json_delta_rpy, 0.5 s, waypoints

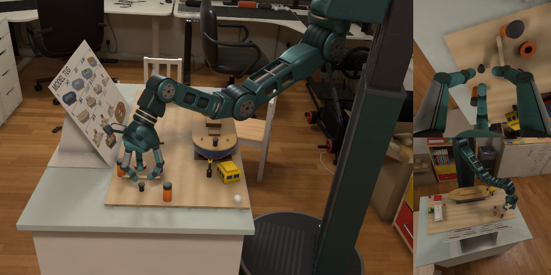R 490 473 68, 0 0 -100, -45 -89 0, 34, tips 0 -23 152, 26 15 152, -20 11 153. Base. Camera 105 1292 716, 21 -84 -51, -96 -28 6

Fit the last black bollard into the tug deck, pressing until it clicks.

{"arm": {"position": {"x": 0.8, "y": 1.7, "z": -20.9}, "grip": 0.15, "thumb": {"thumb_x": 0.0, "thumb_y": 5.4, "thumb_z": -2.1}, "index": {"index_x": -9.0, "index_y": -5.2, "index_z": -2.7}, "middle": {"middle_x": 6.8, "middle_y": -3.9, "middle_z": -3.3}}}
